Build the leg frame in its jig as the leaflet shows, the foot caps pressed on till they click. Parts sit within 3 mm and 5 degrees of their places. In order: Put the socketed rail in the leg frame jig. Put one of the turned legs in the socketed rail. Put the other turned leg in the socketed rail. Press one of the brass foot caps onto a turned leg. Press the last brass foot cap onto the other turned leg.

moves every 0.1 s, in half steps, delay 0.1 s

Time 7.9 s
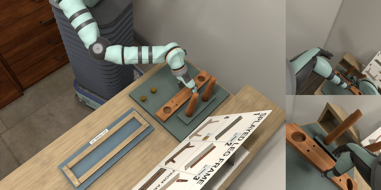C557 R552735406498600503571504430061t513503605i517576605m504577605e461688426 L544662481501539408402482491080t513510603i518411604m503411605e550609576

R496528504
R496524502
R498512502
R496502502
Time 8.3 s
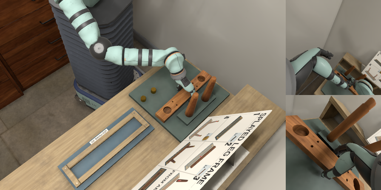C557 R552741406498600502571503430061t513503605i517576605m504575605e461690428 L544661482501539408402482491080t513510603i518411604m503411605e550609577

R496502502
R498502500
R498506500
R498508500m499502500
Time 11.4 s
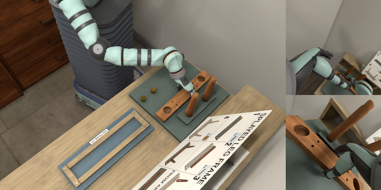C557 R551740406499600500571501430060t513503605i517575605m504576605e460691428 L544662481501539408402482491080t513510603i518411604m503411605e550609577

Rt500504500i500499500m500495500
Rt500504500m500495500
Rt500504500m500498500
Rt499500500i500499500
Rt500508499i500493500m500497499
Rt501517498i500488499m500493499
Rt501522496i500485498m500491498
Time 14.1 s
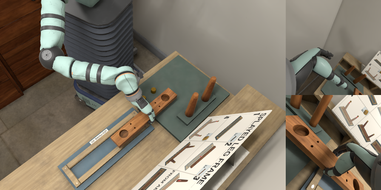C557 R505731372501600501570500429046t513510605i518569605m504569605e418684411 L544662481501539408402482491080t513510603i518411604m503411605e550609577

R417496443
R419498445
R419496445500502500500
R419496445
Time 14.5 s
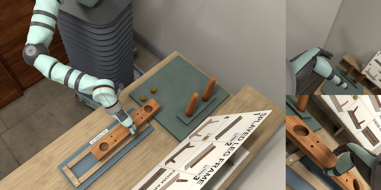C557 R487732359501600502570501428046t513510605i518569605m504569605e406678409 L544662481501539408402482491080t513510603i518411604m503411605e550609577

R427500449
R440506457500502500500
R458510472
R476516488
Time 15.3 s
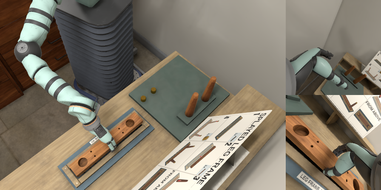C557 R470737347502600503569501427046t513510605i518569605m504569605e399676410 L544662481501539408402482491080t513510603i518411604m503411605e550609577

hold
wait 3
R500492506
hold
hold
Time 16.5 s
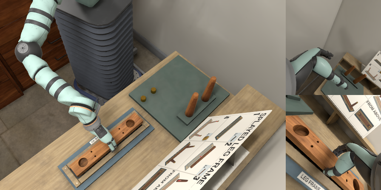C557 R470738347501600502569501427046t513510605i518569605m504569605e399677410 L544662481501539408402482491080t513510603i518411604m503411605e550609577

R498504504
R496504502
R494500498
R494496496
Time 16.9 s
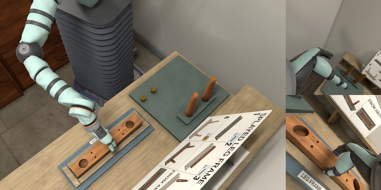C557 R470740347501600502569500428046t513510605i518569605m504569605e400678411 L544662481501539408402482491080t513510603i518411604m503411605e550609577

R496498500498502502500
R498500502496502504500
R500500504
R502498506
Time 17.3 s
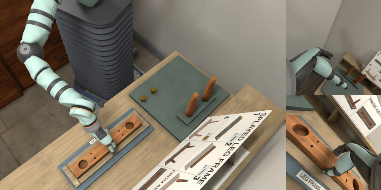C557 R470741346500600500569500427046t514509605i518568605m504569605e400678411 L544662481501539408402482491080t513510603i518411604m503411605e550609577

R500500506
R500502504
hold
hold
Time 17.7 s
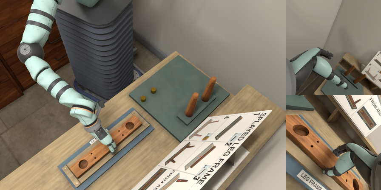C557 R470741347500600500569500427046t513510605i518568605m504569605e401679411 L544661481501539408402482491080t513510603i518411604m503411605e550609577

hold
R498502504t501519497i499488498m500493499
R498506504t500507500i500496500m500497500
Rt500499500i500501500m500501500
Rt500499500
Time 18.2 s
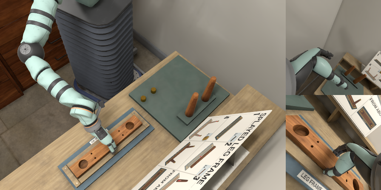C557 R470741347500600500569500427047t513509605i518569605m504569605e401679411 L544662481501539408402482491080t513510603i518411604m503411605e550609576

R498504502t500498500i500502500m500502500
R500500502t500498500i500502500m500503500
R500488502t500494500i500506500m500506500
R500470504t500489500i500512500m500513500
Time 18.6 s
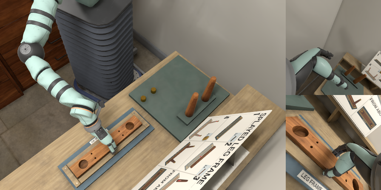C557 R470741347500600500569500427052t513506605i518571605m504571605e401679411 L544662481501539408402482491080t513510603i518411604m503411605e550609576

R504450508500498500500t500491500i500509500m500510500
R514438514498496502500t500496500m500505500
R538438528494488502500
R558444541492480502500
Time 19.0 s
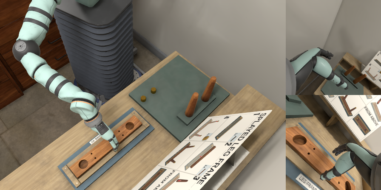C557 R472731348499600499571500429071t513497605i518581605m504581605e399674410 L544661481501539408402482491080t513510603i518411604m503411605e550609577

R569452549492476504500
R577454553492474504500
R579454555490472504500i500499500
R577454555490474504500
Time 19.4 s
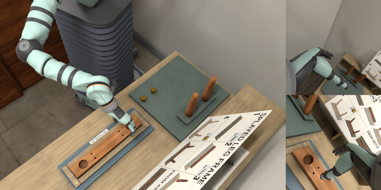C557 R488721359497600491582498443071t513498605i518581605m504581605e403672408 L544662481501539408402482491080t513510603i518411604m503411605e550609577

R575454555490474502500
R577454555490474502500
R577454555490474504500
R577454555490474504500
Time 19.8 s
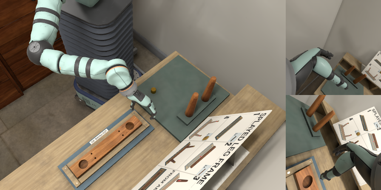C557 R506712370497598483592496461070t513498605i518580605m504581605e413671406 L544662481501539408402482491080t513510603i518411604m503411605e550609577

R577454555490472502500
R579456553490472502500
R581460551490472504500
R581464549490470504500
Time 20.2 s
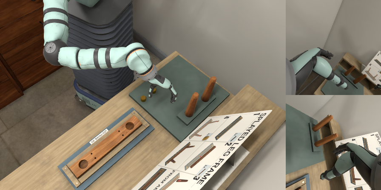C557 R521704379498597475598497479070t513498605i518580605m504581605e427671405 L544662481501539408402482491080t513510603i518411604m503411605e550609576

R584468543490472504500
R586474537490476502500
R580482529490478500500
R570490519492482500500
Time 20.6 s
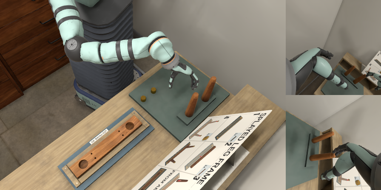C557 R543697389501595468600499502070t513498605i518580605m504581605e445669408 L544662481501539408402482491080t513510603i518411604m503411605e550609576

R552496511494488502500
R534500504496492500500
R516500502
hold
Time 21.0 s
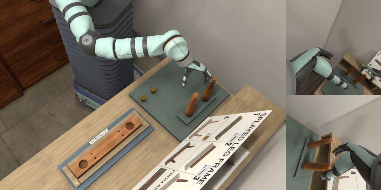C557 R553697390503593464599501511070t513498605i518580605m504581605e457667413 L544662481501539408402482491080t513510603i518411604m503411605e550609576

hold
hold
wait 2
R498496500
hold
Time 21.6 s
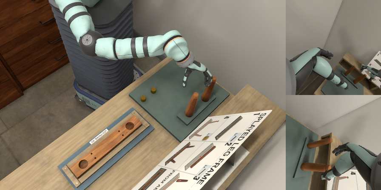C557 R554697390504593464599500511070t513498605i518580605m504581605e458668413 L544662481501539408402482491080t513510603i518411604m503411605e550609576

hold
R498498502
hold
hold
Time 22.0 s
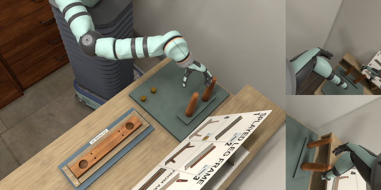C557 R553697390504593464599500511070t513498605i518580605m504581605e458667413 L544662481501539408402482491080t513510603i518411604m503411605e550609576

R498508496t500505500i500494500m500495500
R498524490498498500500t500509500
R498540482t500504500i500494500m500495500
R500548478t500504500i500496500m500495500
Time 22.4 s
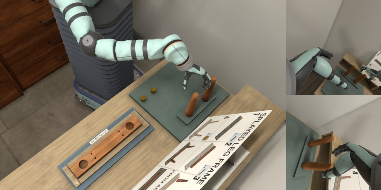C557 R554701388504593464599500512060t513504605i518575605m504577605e458669414 L544662481501539408402482491080t513510603i518411604m503411605e550609576

R500544482t500501500i500499500m500498500
R500534486t500506500i500496500m500499500
R500528490t500501500i500499500m500498500
R498520494t500503500i500496500
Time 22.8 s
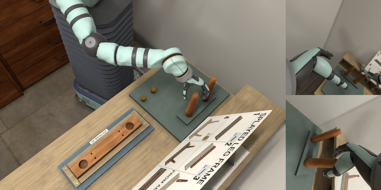C557 R554711384504593464599500512053t513507605i518571605m504574605e459672415 L544662481501539408402482491080t513510603i518411604m503411605e550609576

R498510498t500511499i500492500m500494500
Rt499500500i500501500m500499500
R498496502t500497500
hold
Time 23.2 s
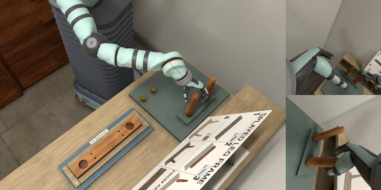C557 R554714383504593464599500512045t513511605i518568605m504570605e460673416 L544662481501539408402482491080t513510603i518411604m503411605e550609576

hold
hold
Rt500505500i500495500m500495500
Rt500505500
Ri500495500m500495500
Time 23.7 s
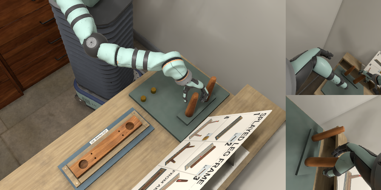C557 R554713383504593464599500512047t513509605i518569605m504569605e460673416 L544662481501539408402482491080t513510603i518411604m503411605e550609576

Rt500504500i500495500m500495500
Rt500504500i500495500m500495500
Rt500504500i500495500m500495500
Rt500504500i500495500m500495500
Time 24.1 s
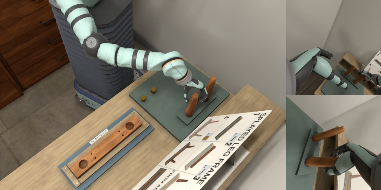C557 R554713383504593464599500512036t513514605i518563605m504563605e460673416 L544662481501539408402482491080t513510603i518411604m503411605e550609576

Rt500504500i500495500m500495500
Rt500505500i500495500m500495500
Rt500505500i500495500m500495500
Rt500505500i500495500m500495500
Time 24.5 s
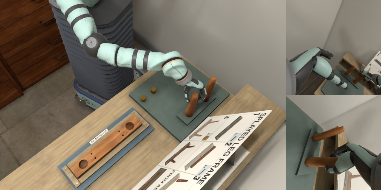C557 R554713383504593464599500512025t513519605i518557605m504557605e460673416 L544662481501539408402482491080t513510603i518411604m503411605e550609576

Rt499500500i500501500m500495500
Rt500505499i500498500m500500499
Rt500511498i500495499m500499499
Rt501514496i500492497m500498498
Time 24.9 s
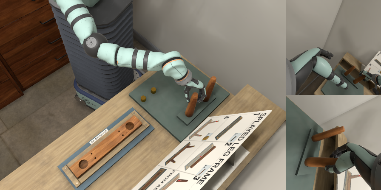C557 R554713383504593464599500512023t513520605i518556606m504555605e460673416 L544662481501539408402482491080t513510603i518411604m503411605e550609576

Rm500496499
R498488502t501513496i499490497m500494498
R498472502t501513497
R494454502
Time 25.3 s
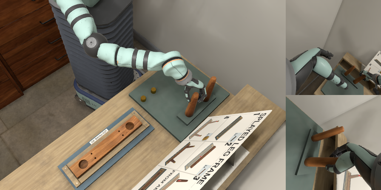C557 R554713383504593464599500512021t513522604i518556605m504555605e460673416 L544662481501539408402482491080t513510603i518411604m503411605e550609576

R490438500
R474440490502502498500t501515496
R446458473504508498500
R424478461504510498500
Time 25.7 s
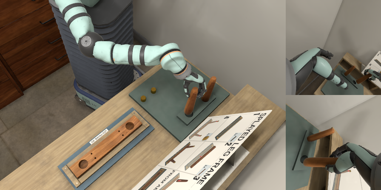C557 R550701381504593464599500510021t513521604i518555605m504555605e457669413 L544662481501539408402482491080t513510603i518411604m503411605e550609576

R411492453504512498500
R407498449504512498500
R407498451504512498500
R407498451506512498500
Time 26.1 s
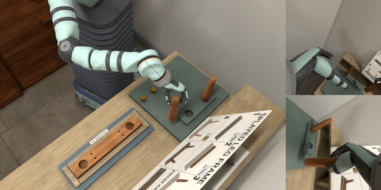C557 R531700370503594466600497501021t513521604i518555605m504555605e440669407 L544662481501539408402482491080t513510603i518411604m503411605e550609577

R407498451506512498500
R407498453504512498500
R407500453504512500500
R407498451504510500500
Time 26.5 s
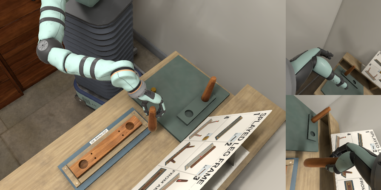C557 R510701359502595470600496492021t513521604i518555605m503555605e423667404 L544662481501539408402482491080t513510603i518411604m503411605e550609577

R407498451504512498500
R409498451504512498500
R409498453504512498500
R407498453504512498500
